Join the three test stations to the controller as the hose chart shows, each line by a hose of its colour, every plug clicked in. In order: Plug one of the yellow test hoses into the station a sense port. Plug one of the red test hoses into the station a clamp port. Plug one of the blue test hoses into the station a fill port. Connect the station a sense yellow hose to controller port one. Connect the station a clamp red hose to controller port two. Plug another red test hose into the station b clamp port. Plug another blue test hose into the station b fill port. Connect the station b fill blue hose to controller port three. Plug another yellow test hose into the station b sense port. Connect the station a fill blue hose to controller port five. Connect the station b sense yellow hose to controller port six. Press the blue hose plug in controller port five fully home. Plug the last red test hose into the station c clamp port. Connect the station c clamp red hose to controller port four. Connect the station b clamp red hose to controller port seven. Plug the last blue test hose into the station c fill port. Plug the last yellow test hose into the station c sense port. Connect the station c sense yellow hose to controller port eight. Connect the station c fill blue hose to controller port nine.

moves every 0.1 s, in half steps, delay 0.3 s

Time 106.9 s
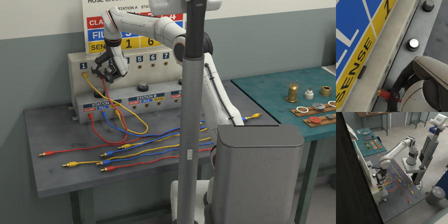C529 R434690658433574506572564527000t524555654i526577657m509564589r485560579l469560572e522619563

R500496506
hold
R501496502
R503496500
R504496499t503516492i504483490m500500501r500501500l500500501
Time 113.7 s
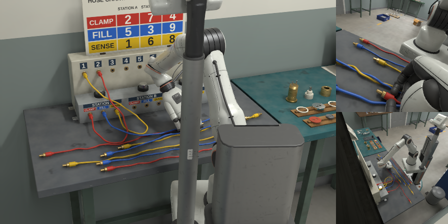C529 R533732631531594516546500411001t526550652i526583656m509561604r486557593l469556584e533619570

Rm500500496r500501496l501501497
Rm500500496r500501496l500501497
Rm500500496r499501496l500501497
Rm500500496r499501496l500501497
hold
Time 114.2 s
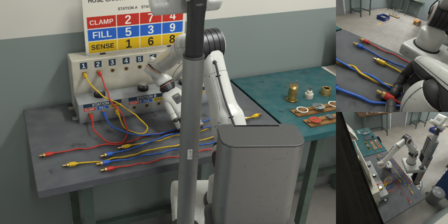C529 R533732631531594516546500411000t526550652i526581655m509561597r486558586l470557578e533619570

R505508493m500501497r500501497l500501497
R506504495
R506494495i503486493m500502498r500502498
R506480495
R500464494501496502500t501517493i503485492
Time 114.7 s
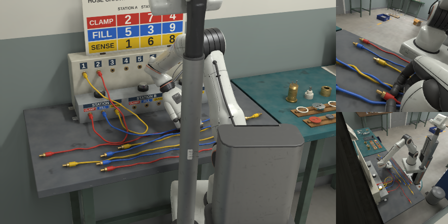C529 R533731631531594516546500411000t526550653i526581655m509562591r486559581l469559574e533619570

R491452492504490502500
R480450486505480503500
R470456481507472505500t501517492i502483491
R466460479510468505500
R464462481509466508500
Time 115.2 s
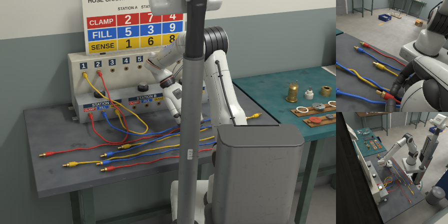C529 R532725630530594518549501413000t525552654i527581656m509564589r486560579l469560572e535616566

R463470485508464509500
R460480490508464509500
R455488497506466510500
R452494502506466510500
R451498505506466510500
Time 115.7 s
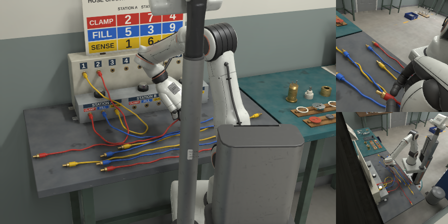C529 R522715627516593532573511432000t525551654i526581656m509564589r486560579l469560572e539608550

R451500505505466512500
R453498507503466513500
R453496507503464513500
R453498507503464513500
R453498507502464514500
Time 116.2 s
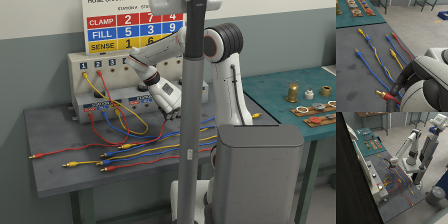C529 R507714628496592540589522459000t525551654i526581656m509564589r486560579l469560572e541606542

R453500510502464514500
R454502511501464513500
R458508510501464513500
R461520510499464514500
R468530512499466514500
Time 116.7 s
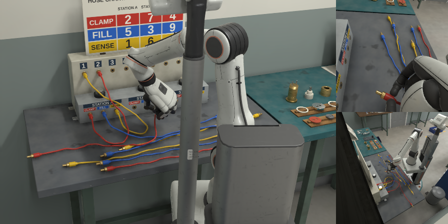C529 R492714630472589536594533491000t525552654i526581656m509564589r486560579l469560572e544605538

R469538514498466513500
R475532520498472510500
R478524530499482508500
R485516534500490506500
R491508529
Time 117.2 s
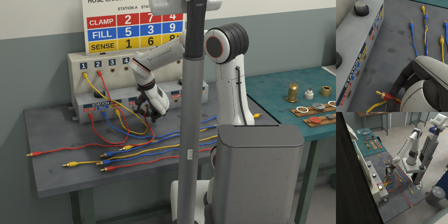C529 R480720632453585522588543521000t525552655i526581657m509564589r486560579l469560572e544605539

R496504520
hold
hold
R504498499
hold
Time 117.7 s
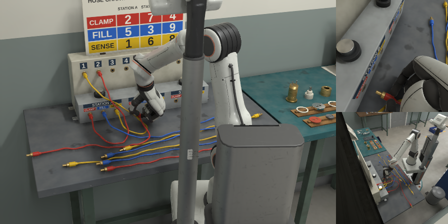C529 R475725639448584517584546529000t525552654i526581657m509564589r486560579l469560572e540607545

hold
R498494513494494500500
R493490525489488496500
R494492527492490497500
R495496518496496498500
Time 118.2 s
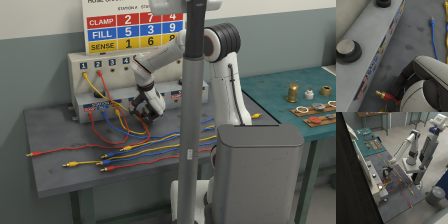C529 R475725640448584517584546528000t525552654i526581657m509564589r486560579l469560572e539607545

R498498513
R498496513
R499498508
R498498507
hold
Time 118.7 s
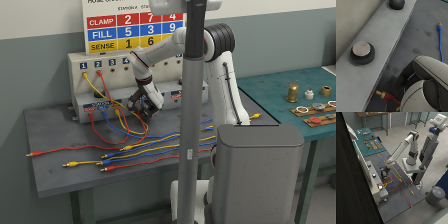C529 R473724645449586509583546531000t525552654i526581657m509564589r486560579l469560572e536609551

hold
R503496500
hold
hold
hold
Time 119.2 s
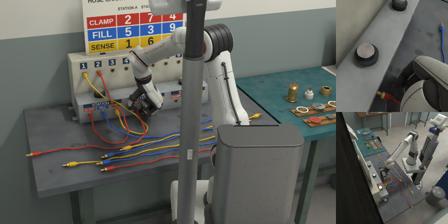C529 R473724647449586509583546531000t525552655i526581657m509564589r486560579l469560572e536610552

R498498507t503521489i504480488
R493496514t503522489i504479488
R490494519t503522488
R489494521
R487494522501498502500i503478487
R484494522
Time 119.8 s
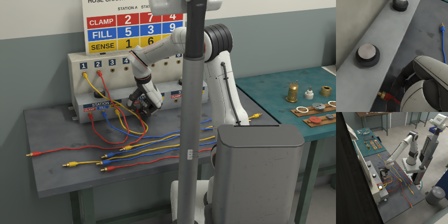C529 R472724648449586509583546531000t525552655i527581657m509564589r486560579l469560572e535610553

R487492519
hold
hold
R500496500
R506498492
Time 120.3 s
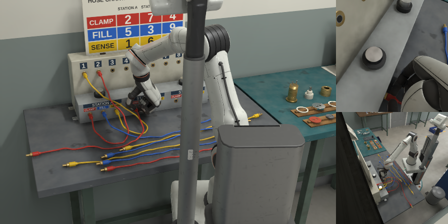C529 R471723651449586509583546530000t521553654i525582657m509564589r486560579l469560572e533612555

R508500491
R505500493
R502498499
R498498504
hold
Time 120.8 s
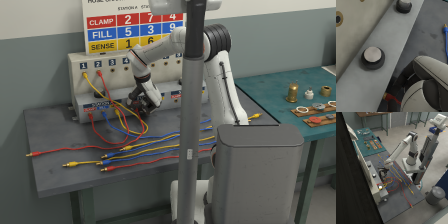C529 R471723650448585509583547531000t522553654i526581657m509564589r486560579l469560572e534611554

hold
R501498502
R502498499t504516492i504483491
Rt501506497i501494497
Rt499499500i499500500
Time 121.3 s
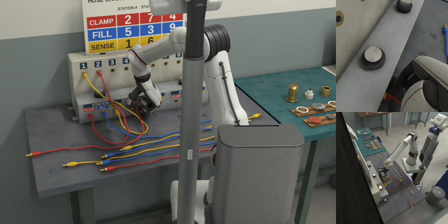C529 R471724650449585509583546531000t522553654i526581657m509564589r486560579l469560572e534611555

Rt499499500i497502500
Rt500498500i499502500
Rt500497500i499503500
Rt501494500i499506500m500499503r500499502l500499502
Rt502495500i500505499m500499508r500496504
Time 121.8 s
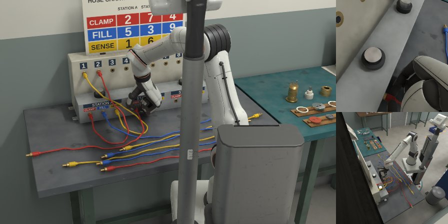C529 R471723650449585509583546531001t521551655i525583658m509564589r486560579l469560572e534611554

Rt502497500i500502499m500497510r500498508l501497507
Rm499499510r500499506l502496506
Rt501500500m499500508r500500504l501498507
Rm500500503r500500503l501499506
Rm500501503r500500503l500501504
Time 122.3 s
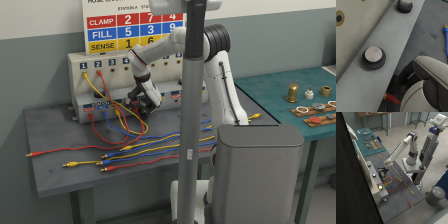C529 R471724650449585509583546531008t523545654i525588657m509561598r486557585l469557577e534611555

Rr500500503l500500502
Rr500500503l500500501
R503496497m500500501r500500503
R510488494
R521478487
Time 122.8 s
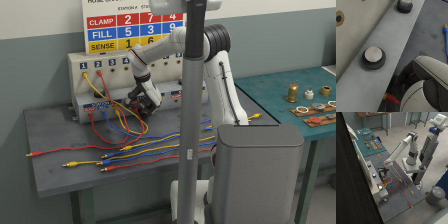C529 R471724650449585509583547531008t524545654i525588657m509562605r486557591l469556584e534611555

R535472480502506499500
R550474472502512496500
R566482472502522493500
R577494473502530490500t500499500
R580502476504534489500
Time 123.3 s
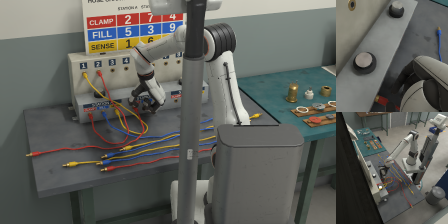C529 R477719648450586511584546529008t524545654i525588657m509562605r486557593l469555584e537609551

R581504474504536489500
R581504474501536489500
R582504476499536487500i500501500
R582502476499538487500
R581504477499536487500
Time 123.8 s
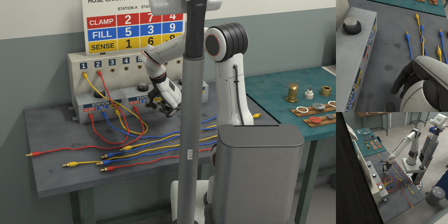C529 R497718641462589526592538505009t524545654i525588657m509562605r486557593l469555584e544606542

R581504477499536487500
R582506476498538486500
R581504477497536487500
R579504478497536487500
R582504479497536487500
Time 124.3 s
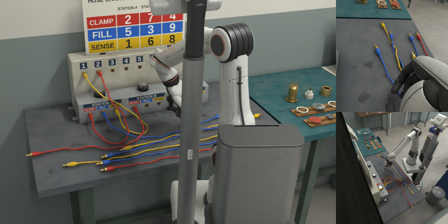C529 R520719636481591536592529474010t524545654i525589657m509562605r486557593l469555584e548605539

R581504480495536488500t500499500
R582504481494538487500
R582504481494538487500
R582506481492536488500
R582504481494536490500i499501500
